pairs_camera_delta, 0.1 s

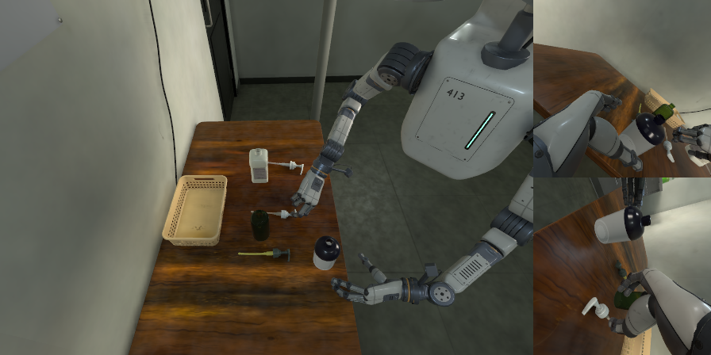R 102 97 912, -55 49 68, -10 77 -63, 50, tips 15 15 124, 24 79 125, 6 79 126, -10 40 66, -21 39 59. L 235 262 757, -62 -38 69, 76 -49 42, 96, tips 15 12 123, 21 -106 124, 4 -106 125, -13 -107 122, -28 -104 102. Camera 1592, -3 -64 -76

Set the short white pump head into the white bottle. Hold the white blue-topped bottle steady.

R: position x=-10 y=+10 z=+16 rotation rx=+0.0 ry=+0.2 rz=+0.0 grip=-7 thumb thumb_x=+0 thumb_y=+6 thumb_z=+0 index index_x=+0 index_y=-3 index_z=+0 middle middle_x=+0 middle_y=-3 middle_z=+0 ring ring_x=+0 ring_y=+1 ring_z=-1 little little_x=+0 little_y=+0 little_z=-1 | L: position x=-15 y=-9 z=+16
